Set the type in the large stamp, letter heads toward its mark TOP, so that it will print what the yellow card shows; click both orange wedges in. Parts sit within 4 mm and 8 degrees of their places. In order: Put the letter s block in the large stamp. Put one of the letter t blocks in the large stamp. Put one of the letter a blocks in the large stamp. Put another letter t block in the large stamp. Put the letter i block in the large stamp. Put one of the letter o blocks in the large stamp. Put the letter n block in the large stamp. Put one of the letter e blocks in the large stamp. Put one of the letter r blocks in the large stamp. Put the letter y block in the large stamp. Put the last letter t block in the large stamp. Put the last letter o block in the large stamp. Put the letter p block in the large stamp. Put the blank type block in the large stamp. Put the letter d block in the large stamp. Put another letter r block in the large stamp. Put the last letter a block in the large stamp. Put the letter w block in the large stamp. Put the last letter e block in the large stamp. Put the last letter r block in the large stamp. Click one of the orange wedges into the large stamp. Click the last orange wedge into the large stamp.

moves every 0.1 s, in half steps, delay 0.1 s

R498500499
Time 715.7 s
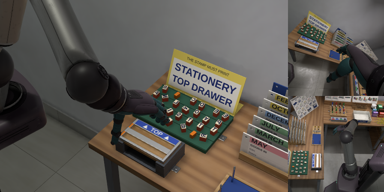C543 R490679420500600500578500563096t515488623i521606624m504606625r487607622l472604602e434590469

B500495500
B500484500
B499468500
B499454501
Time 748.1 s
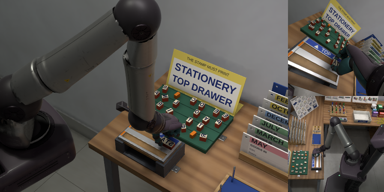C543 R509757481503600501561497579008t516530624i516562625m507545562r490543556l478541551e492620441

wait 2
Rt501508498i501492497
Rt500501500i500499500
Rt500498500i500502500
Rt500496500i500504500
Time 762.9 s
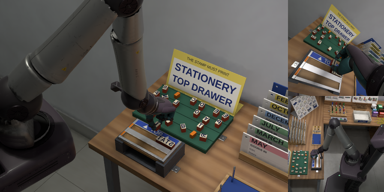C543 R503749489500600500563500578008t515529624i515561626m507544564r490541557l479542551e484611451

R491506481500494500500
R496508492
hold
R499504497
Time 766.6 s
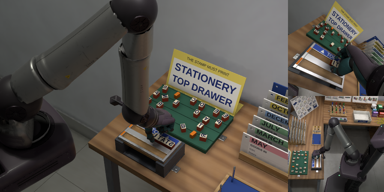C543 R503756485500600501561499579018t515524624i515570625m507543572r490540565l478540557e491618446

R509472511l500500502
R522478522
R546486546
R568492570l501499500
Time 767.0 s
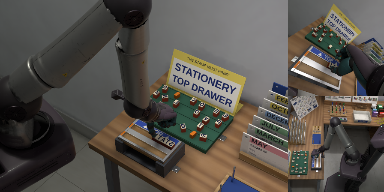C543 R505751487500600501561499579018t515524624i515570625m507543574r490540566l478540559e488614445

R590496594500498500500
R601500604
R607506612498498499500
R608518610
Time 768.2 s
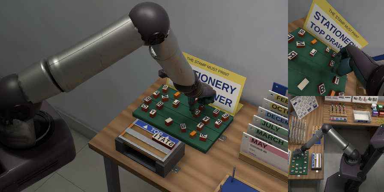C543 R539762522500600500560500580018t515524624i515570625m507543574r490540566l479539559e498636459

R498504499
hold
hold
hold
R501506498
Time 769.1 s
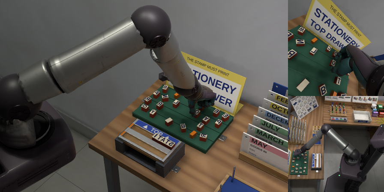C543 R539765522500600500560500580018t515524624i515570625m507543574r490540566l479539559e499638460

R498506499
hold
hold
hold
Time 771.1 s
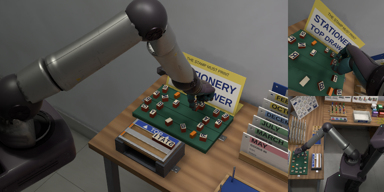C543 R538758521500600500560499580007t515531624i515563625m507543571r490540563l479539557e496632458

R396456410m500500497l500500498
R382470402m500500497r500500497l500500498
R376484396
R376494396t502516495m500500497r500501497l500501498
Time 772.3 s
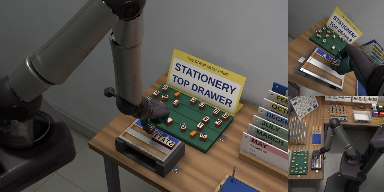C543 R499750488500600500560500580007t515532624i516563625m507544563r490542556l478542551e485612450

R498502499
R498500499500500500500
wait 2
R497504497503504499500
R497508495505508497500
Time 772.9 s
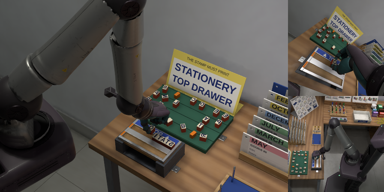C543 R499751488500600500560500580007t515532624i516563625m507545563r490543556l478542551e485612450

R498516493505508497500
R500520494
R501524496e520526502
R501524498t503516495e518526502
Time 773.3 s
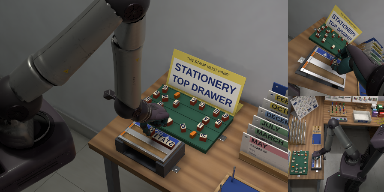C543 R499753487501600502563498578007t515532624i516563625m507545563r490543556l478542551e487615451

R503518497e515520500
R501512496e511514499
R501506496e506508500
Re504504499
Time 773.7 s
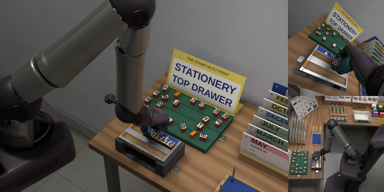C543 R499756487501600502563498578007t516532624i516563625m507545563r490543556l478542551e490619451

hold
hold
hold
Rt501508498i501491498
Rt499500500i500499500
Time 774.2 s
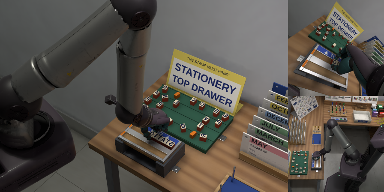C543 R499757487501600502563498578007t516532624i516563625m507545563r490543556l478542551e491619451

Rt500498500i500502500
Rt500496500i500504500
Rt500494500i500506500m500499503r500499502l500499501
Rm500499507r501497503l501497503
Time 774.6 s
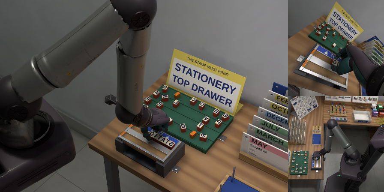C543 R499757487501600502563498578011t516529624i516566626m507545563r490543556l478542551e491619451

Rt499497500i499502500m500498507r500499505l500499504
Rm499500506r500499503l500499503
R498494499m499500505r500501505l500501504
R499486497m500500502r500499505l501499504
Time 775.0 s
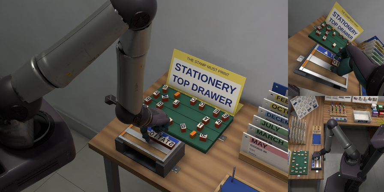C543 R499757487501600502563498578017t515524624i515570626m507543570r490541560l478540555e491619451

R499478497m500500502r500499505l501499504
R499472497r500500502
R500472506500504500500r500500501
R503474518500508500500
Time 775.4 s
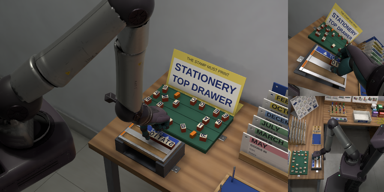C543 R499754487501600502563498578018t515524624i515570626m506543573r490540566l479539559e489617450

R509482543500518500500
R515490572498528499500
R522496602498540499500
R526496622497548501500
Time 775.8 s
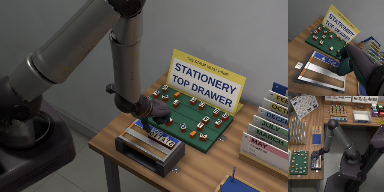C543 R501751493501600502569498572018t515524624i515570626m506543574r490540566l479539559e484613456

R527498632497552501500
R528498637500554500500
R524500629500550500500
R519506613500544500500
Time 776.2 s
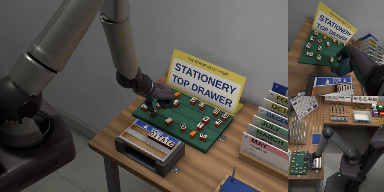C543 R506751513500600500587500550018t515524624i515570626m506543574r490540566l479539559e472614480

R517514593500538500500
R514518580498534499500
R514520567501526498500e357584612
R510518562503518497500e409570574
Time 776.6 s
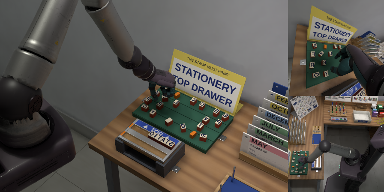C543 R509754529499600499596501528018t515524624i515570626m506543574r490540566l479539559e451622502

R510520549503514497500e488540525
R509524538503514499500e540522500
R509528532500516500500e555518492
R506524527499514502500e548520494
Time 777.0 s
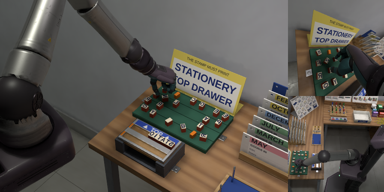C543 R511757539501600500598499519018t515524624i515570626m506543574r490540566l479539559e443630510

R503518522499512502500e535518496
R502512513e521514498
R501512504e510514503
R501510498e503514505
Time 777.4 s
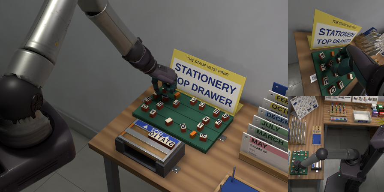C543 R512761543500600500599500512018t515524624i515570626m506543574r490540566l479539559e449633509

R501510498e501510504
Re501508504
hold
hold
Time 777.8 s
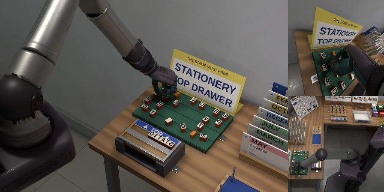C543 R512763544500600500599500511018t515524624i515570626m506543574r490540566l479539559e450635510

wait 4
R499498496
hold
hold
R501498496
hold
hold
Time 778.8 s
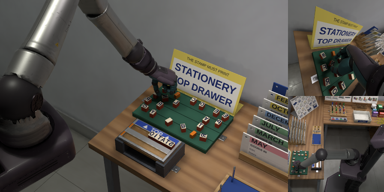C543 R512763543500600500599500511018t515524624i515570626m506543574r490540566l479539559e449635510

hold
R499506496
R499512496
R499518496
R499518497
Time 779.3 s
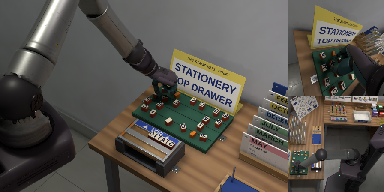C543 R512764543500600500599500511018t515524624i515570626m506543574r490540566l479539559e449635511

R499514497
hold
hold
hold
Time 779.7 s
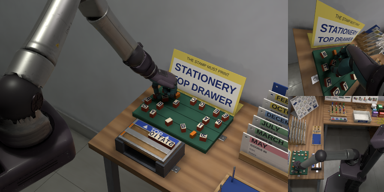C543 R512766543500600500599500511018t515524624i515570626m506543574r490540566l479539559e449638512

hold
R501500496t500505500i500494500
R501502496501500498500
Rt500505500i500493500
R499500497t500505500i501493500
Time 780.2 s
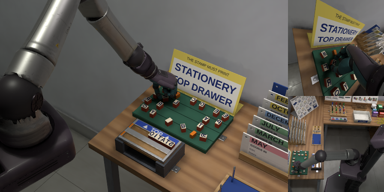C543 R512767543500600500599500511011t515528624i515565626m506543574r490540566l479539559e449638512

R499492497i501493500
R499484497t500504499i501494498
R499468497t501511497i502489496m500500498r500500498l500501498
R499452496t502518494i503484493m500500497r500500497l501500497
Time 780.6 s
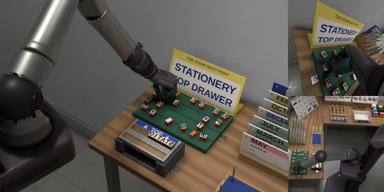C543 R512766543501600500599499511009t515529625i516562626m506543574r490540566l479539559e448638512

R496438486500496500500i502484494m500500497r500500497l501500497
R493436475500490500500t502519494i502482494m500500497r500500497l501501497
R491448468500486500500m500500497r500500497l501500498
R490464465500486500500m500500497r500500497l500500498
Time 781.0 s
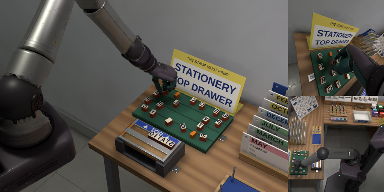C543 R512756541501600500599499514007t515530624i516562626m506544570r490540562l479540555e448630508

R490478465500486500500t502518494m500500497r500500497l500500498e434496517
R489482461499488502500e448498513
R489484461499488502500m500500497r500501497l500501498e491480489
R489484461499486502500e541460463
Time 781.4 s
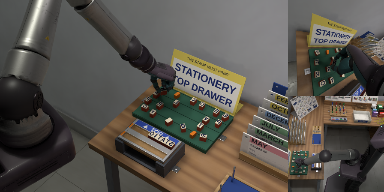C543 R510752536500600500597500522007t515530624i516562626m506544567r490540559l479540553e439627509

R490486459500484500500m500500497e578450441
R485486443500476500500m500501498r499501499l500501499e608442412
R477484426502466501500e624442388
R471484405502456501500e630448367
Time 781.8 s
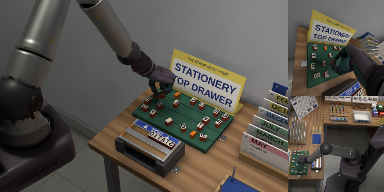C543 R508750528500600499595500532008t515530624i516562626m507544563r490541557l478541552e449619501

R466488390502448501500r500502499e628460356
R460494380502444501500e617474348
R458496373502442501500e606484345
R458498375504444501500e588494348
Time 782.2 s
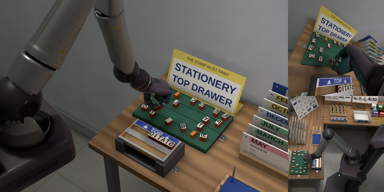C543 R503749510501600499582500557008t515530624i516562626m507545563r490543556l478541551e470612479

R460500387501448503500e570500359
R466504409501458503500e551506386
R478506438501472503500
R488508465
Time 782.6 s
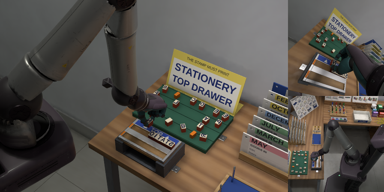C543 R497749493500600500564500577008t515530624i516562626m507545563r490543556l478541551e482611456

R495508484500494500500
R498506493
R499506497500498500500
hold
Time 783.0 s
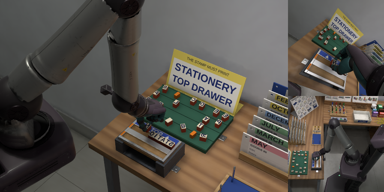C543 R496750490500600500560500580008t515530624i516562626m507545563r490543556l478541551e485612451

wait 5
R498500499
hold
hold
hold
R499502497501502498500
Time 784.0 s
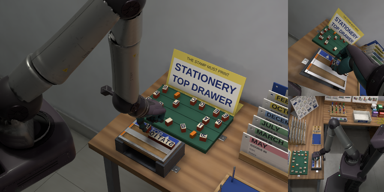C543 R496751490500600500560500580008t515530624i516562626m507545563r490543556l478541551e485613451

R497506497503504497500
R497514497
R499520497
R501524496
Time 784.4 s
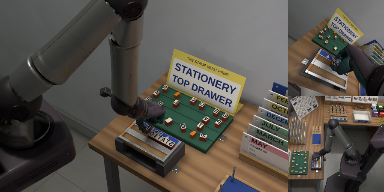C543 R496752490501600502561498579008t515530624i516562626m507545563r490543556l478541551e486614452

R501524496501500498500
R501518496
R501514496
R503506497
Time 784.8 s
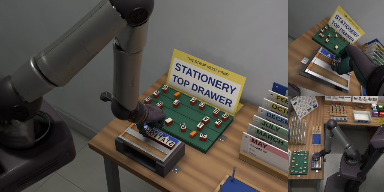C543 R496756490502600502561498579008t515531624i516562626m507545563r490543556l478541551e489618453

hold
hold
R499500497
hold
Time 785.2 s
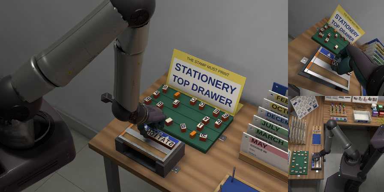C543 R497757490502600502561498579008t515531624i516562626m507545563r490543556l478541551e490619453

hold
Rt501509498i501490497
Rt499500500i500499500
Rt500498500i500502500
Rt500496500i500504500
Rt500493499i500509499m500500502r500499502l500499502
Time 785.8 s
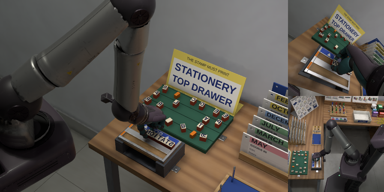C543 R496757490502600502561498579010t515529625i515563626m507545563r490543556l478541551e490619453

Rt500494500i500507499m500500504r500500504l500499504
Rt500498500i500504500m500499504r500499504l500499503
Rm500500506l501499505
R498494499i500499500m500500506r500497504
